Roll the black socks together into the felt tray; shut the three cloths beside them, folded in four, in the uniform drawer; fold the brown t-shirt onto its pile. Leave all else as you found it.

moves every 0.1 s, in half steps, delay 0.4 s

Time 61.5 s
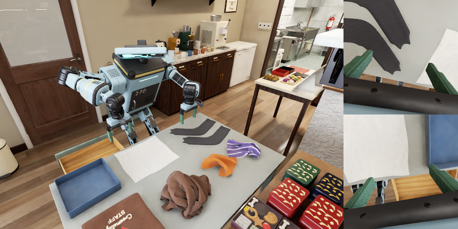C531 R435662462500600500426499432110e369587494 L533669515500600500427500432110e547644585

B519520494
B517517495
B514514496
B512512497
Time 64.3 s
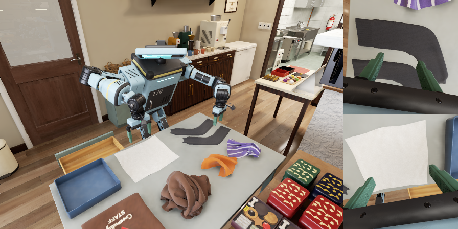C531 R457662460500600500424500435110e392587496 L585684531500600500433500426067e596642606

L528516522
L523512518500498500500
L511508509
hold
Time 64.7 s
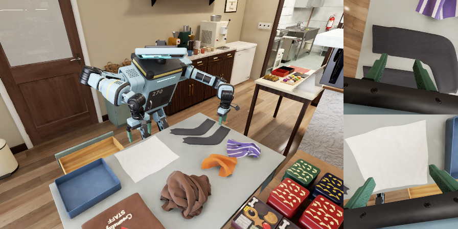C531 R458662461500600500424500435110e392587496 L595690539500600500437500423053e599645616

L500500500
hold
hold
R498500500
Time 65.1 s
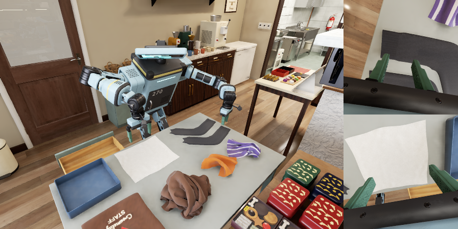C531 R458662461500600500424500435110e392587496 L600692543500600499438499421046e600646620

R496500498500504498500
R492498495500508498500
R486496493500512498500
R483496493500514496500
R479496492500518494500
R475498492501522492500
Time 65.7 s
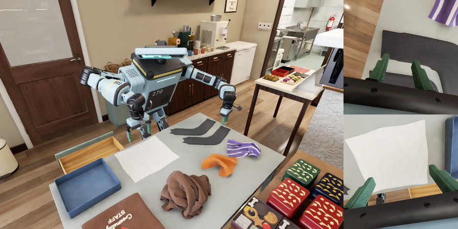C531 R457662460501600500422500438110e391588496 L600692543500600500438499421046e600646620

R475500490503524492500
R473502492505528490500e467524512
R475502492505530488500e465526513
R476506494505530488500
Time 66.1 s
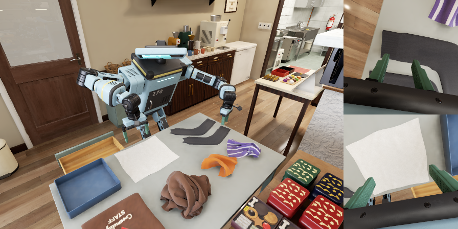C531 R453661459504600500415503447110e387590497 L600692543500600500438499421046e600646620

R478512496509532489500
R484514499511534487500
R490516501511534485500
R498520504513532483500
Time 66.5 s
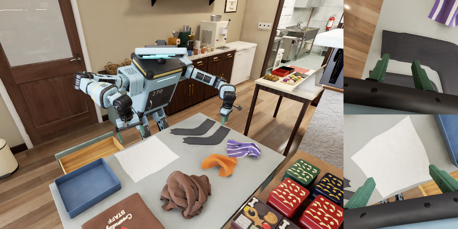C531 R447661457513599501406512467110e379596500 L600692543500600499438499421046e600646620

R508524507517532483500
R519526509519530483500e494570500
R533528513519526483500
R545534515521524486500e511580491 Le500500498
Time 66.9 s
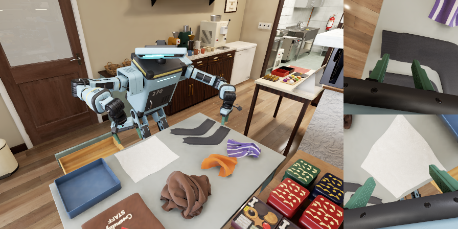C531 R444665457526596505404527496110e370611503 L600692543500600500438499421046e600646620

R552546522525518488500e521580486
R566556529525512490500e536584481
R578560536525508494500e546578477
R591554543522502496500e558568472
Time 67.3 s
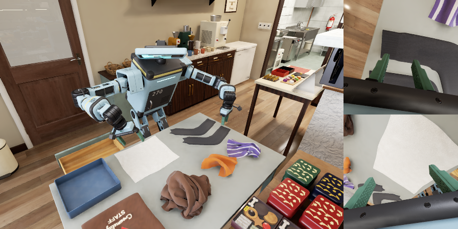C531 R451672460540591513409537522110e370627502 L600692543500600500438499421046e600646620

R603546550520498498500e571562469
R608534554518494499500e578552470
R610526560516490503500e587540468
R609518566512488505500e591528469
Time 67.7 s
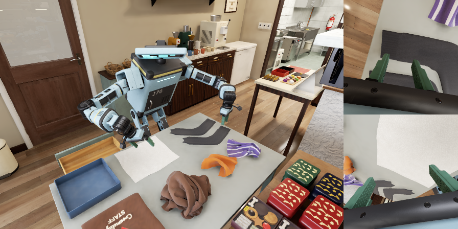C531 R465683466546585525413537533110e376640499 L600692543500600500438500421046e600646620

R607512568508488507500e595516469
R603504570503486508500e598506471
R595500569497484512500e600494475
R587496569493484512500e600484479
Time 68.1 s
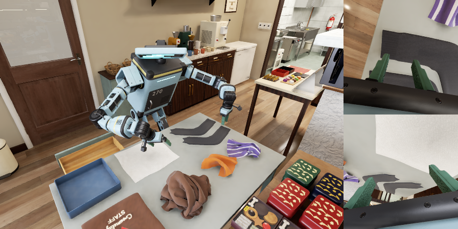C531 R489690479542582539411531533110e394652492 L600692543500600500438500421046e600646620

R577494564489484513500e596476483
R566494559487486513500e593466487
R558492555483488513500e587462492
R549494548481488513500e582458498
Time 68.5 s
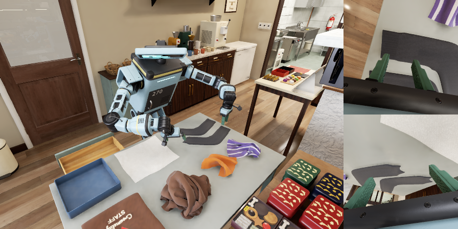C531 R511691494531584544405523522110e416654486 L600692543500600500438500421046e600646620

R541496541479488512500e576456502
R536494531479492510500e568454505
R528496526479494510500e562456507
R525496520477494510500e555456510
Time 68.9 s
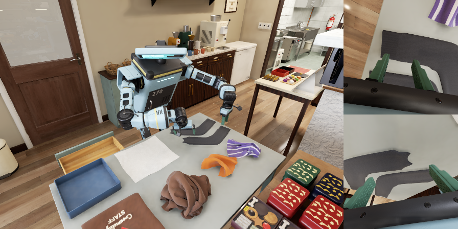C531 R526690507518591536402515510110e437647483 L600692543500600500438500421046e600646620

R519496513477494508500e549458512
R517494509479496506500e541460511
R512498507483496507500e535468511
R510496503486496505500e529472510
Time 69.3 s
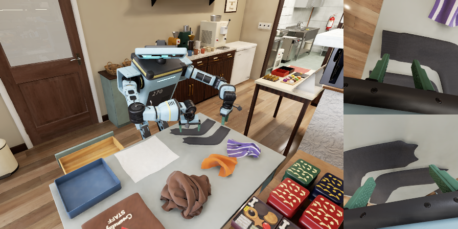C531 R533689514506598519400506501110e455635484 L600693543500600500438500421046e600646620

R508496501486498503500e521476510
R506498500490500501500e516482507
R504496500494500502500
R502500500
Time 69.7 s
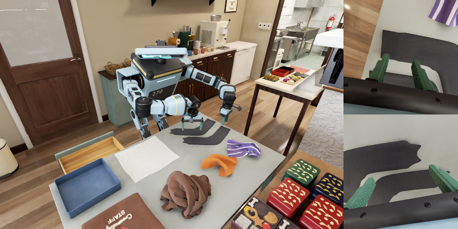C531 R536688515501600507400501498110e462628486 L600693543500600500438500421046e600646620

hold
R500500500
hold
hold
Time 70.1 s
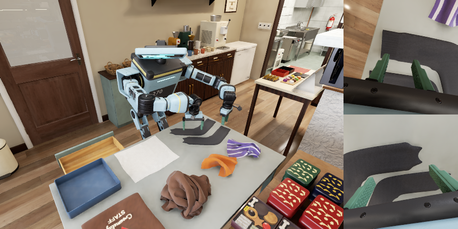C531 R538687515500600500400500497110e466624488 L600692543500600500438500421046e600646620

R500512500500500500487 L500508500
R500524500500500500474 L500518500
R500534500 L500528500
R500542500498498500481 L500532500e498506500
R498546500 L500534500
R500548500500500498488 L500534500
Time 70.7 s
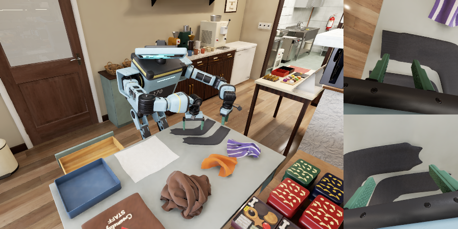C531 R538688515500600500400500497105e466625488 L600693543500600499438499421046e600646620

R500546500 L498536502
R500544500500500500487e504518504 L500534500
R500536502 L500528500
R500530502 L500524500
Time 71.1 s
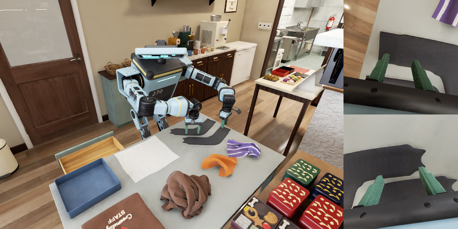C531 R537698515500600500400500497065e466631489 L600701543500600500438500421046e599649620

R498522498 L500518500
R500516498 L500516500
R500512500 L500514500
R500512502 L500512500
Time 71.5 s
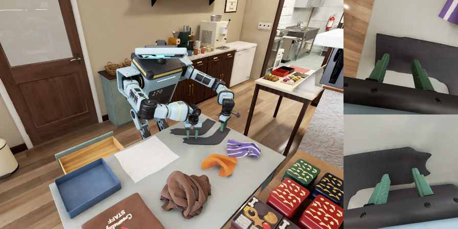C531 R538707515500600500400500497046e467635490 L600708543500600500438500421046e598652620

R500510500 L500508500
R500508500 L500510500
hold
hold
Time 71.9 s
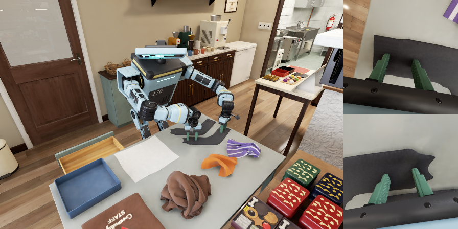C531 R537710515500600500400500497046e467637490 L600711543500600500438500421046e598653620

R500506500500500500493 L500510500502500500492
hold
hold
R500506500500500500497
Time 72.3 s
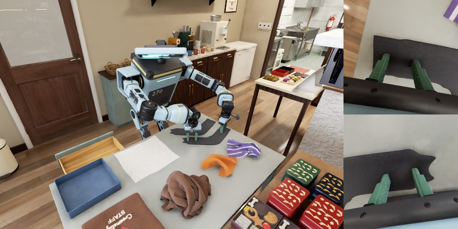C531 R537711515500600500400500497046e467637490 L600711543500600499438500421046e598653620

hold
hold
R500506498502500502494 L500510502500500500492
hold
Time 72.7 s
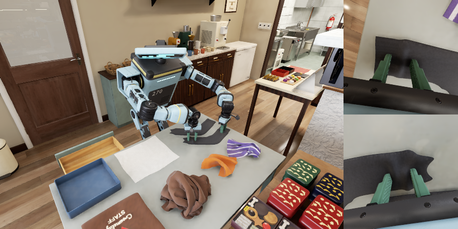C531 R537711515501600499400501497037e467637490 L600711543500600500438500421038e598653620

R500506500500500500500
hold
hold
R500506498500500500492 L502510502502498500492
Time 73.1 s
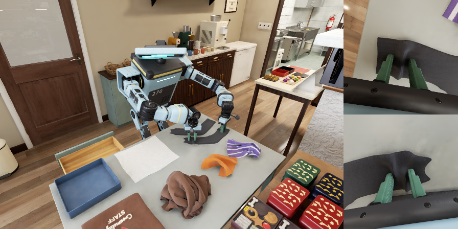C531 R537711515500600500400500497031e467637490 L600711543500600499438500422031e598653620

hold
hold
L500508502
R500506500500500502492 L500508502500500502492
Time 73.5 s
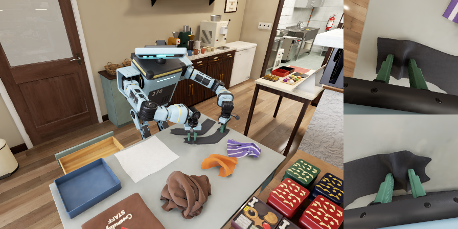C531 R537711515500600500400500497025e467637490 L600711543500600499438500421025e598653620

hold
R498504500 L502508502502500500500
hold
hold
R500504498500500500494 L502508502500500500493
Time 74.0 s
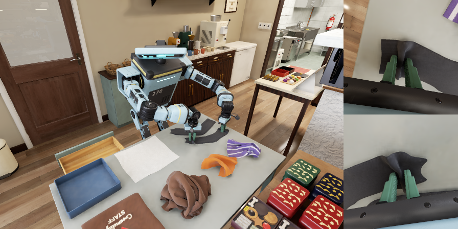C531 R538711515500600499400500497015e467637490 L600711543500600499439499421016e598653620

hold
R498504500500500500497
hold
R498504498500500502504
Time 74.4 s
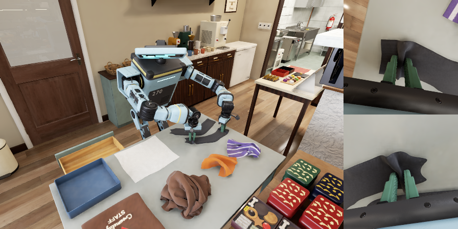C531 R538711515500600499400500496015e467637490 L600711543500600500438500421016e598653620

R498504498500500502495 L502508502502500500495
hold
hold
hold
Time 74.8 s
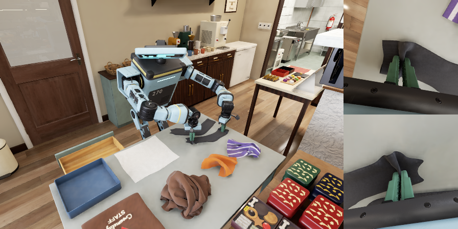C531 R538711515501600499400501496005e467637490 L600711543500600499438499421009e598653620

hold
L502508502500500500490
hold
hold
R498496500 L500500504
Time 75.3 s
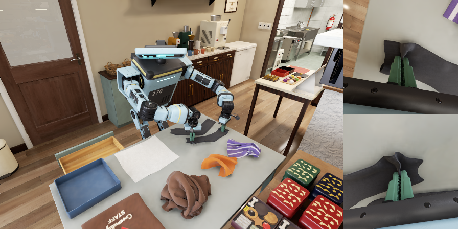C531 R537711515500600499400500496004e467637490 L600711543500600500438500421003e598653620

R496488502 L498490506
R496478504 L498480506
R494470506 L496470506
R493468508e496476494 L495468508
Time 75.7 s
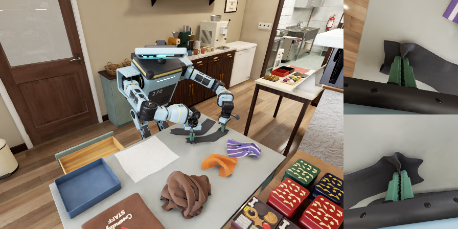C531 R537711515500600499400500496004e467637490 L600711543500600499438499421003e598653620

R495466508 L495468508
R496468506 L495468508e508482505
R494470504 L496470506
R494478506 L498478504
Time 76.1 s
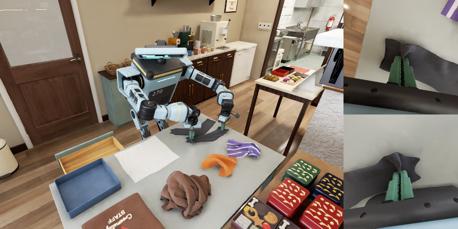C531 R536706516500600499400500496004e466633489 L599706544500600499438499421003e599652622

R496484504 L498484504
R500490502 L500490502
hold
L500500500
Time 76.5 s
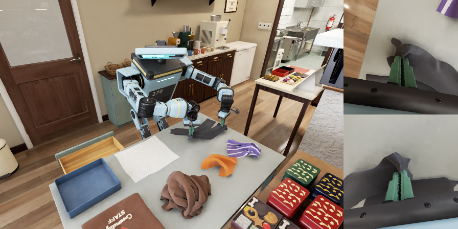C531 R535699518500600499400500496004e465630488 L597699545500600499438499421003e600649623

hold
hold
hold
R494498506 L496498506
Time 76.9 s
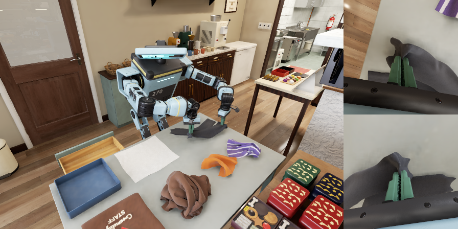C531 R535697518500600499400500497004e465629488 L597697546500600500438499421003e601648623

R489492513 L489492513
R487486517 L485488519
R482486521 L480486521
R480486525 L480486523
R482486527 L478486522
R482490525 L478490522
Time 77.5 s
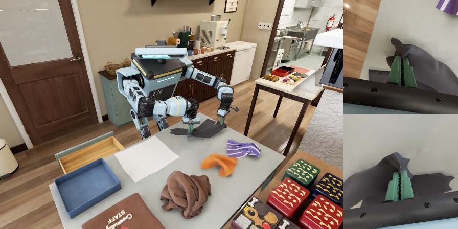C531 R534696520500600499400500496004e465629488 L596697547500600500438499421003e601648624

R482494525 L478494522
R484498523 L478500520
R484504523e500496500 L478506520
R484512523 L478512520
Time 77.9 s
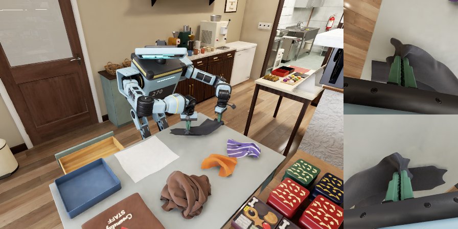C531 R530693525500600499400500496004e464627487 L591693552500600499438499421003e602648629

R484516523 L479516518
R484522523 L479520518
R486522521502500500500 L479520516
R488522521 L481520515
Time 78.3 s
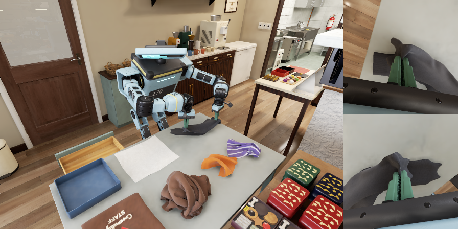C531 R526693530500600499400500497004e463627487 L587693556500600500438500421003e602648632

R489520517 L481522513
R491522515 L483522513
R493522516 L483522511e500504506
R495524514 L483522509
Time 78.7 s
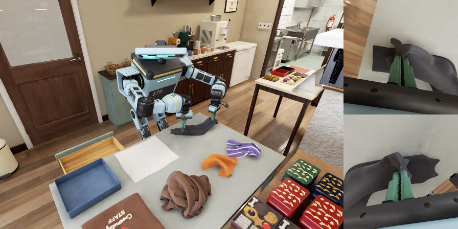C531 R523697535500600500400500497004e464629487 L582697560500600500438500421003e602650635

R497524514 L483522509
R497522512 L483524509
R497522512 L487522507
R499518510e508504505 L490518505
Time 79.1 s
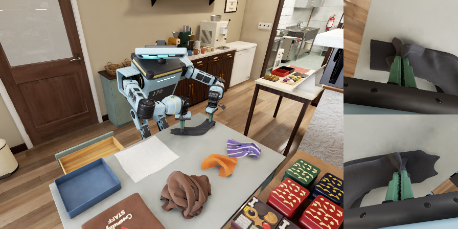C531 R521702539500600500400500497004e465633488 L578702563500600500438500421003e602652637

R500514506 L492514503
R500506502
L498502500
hold
